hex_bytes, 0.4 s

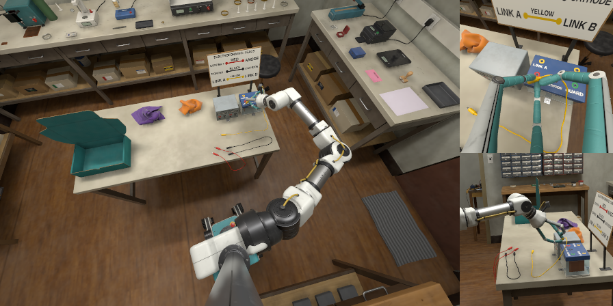R 119 855 746, -39 68 62, 91 39 15, 10, tips 0 -8 199, 12 6 167, -9 8 201. Base. Camera 1820, 0 92 40, 100 0 0

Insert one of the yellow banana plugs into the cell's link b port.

9F6A0382476BA7528AFFF800800800800800800800800800800800800
